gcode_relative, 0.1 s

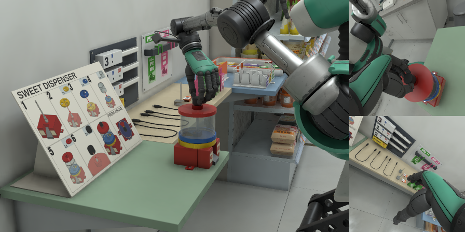R 406 -438 393, 0 0 -100, 100 0 0, 96, tips 15 -12 123, 21 106 124, 4 106 125, -13 107 122, -28 104 102. L 482 28 194, 0 0 -100, 83 -56 0, 23, tips 15 -29 124, 21 -67 126, 4 -65 125, -12 -62 121, -27 -63 109. Base. Camera -23 1174 539, 43 -85 -30, -89 -45 -1

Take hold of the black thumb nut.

T2 G91 G1 X-0.3 Y0.0 Z-0.4 A-0.2 B0.1 C-12.3 S7.6
